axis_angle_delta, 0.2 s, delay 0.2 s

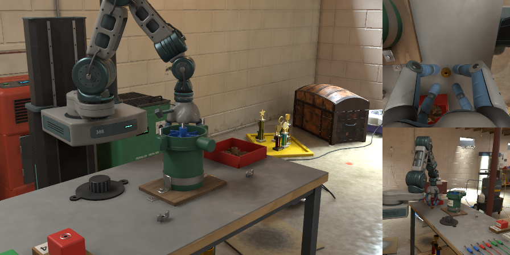R 408 154 48, 0 0 -100, -71 70 0, 48, tips 0 -34 157, 33 0 157, 0 34 157, -34 0 157. Base. Camera 1438 -670 486, -74 62 -27, 64 77 0

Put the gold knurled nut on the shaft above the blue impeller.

position: 0.0 0.0 -0.2; rotation: 0.59 0.05 0.81 0.2; gripper: 4.8; thumb: 0.0 0.0 0.0; index: 0.1 0.0 0.0; middle: 0.0 0.0 0.0; ring: 0.0 0.0 0.0
base: 0.0 0.0 0.0
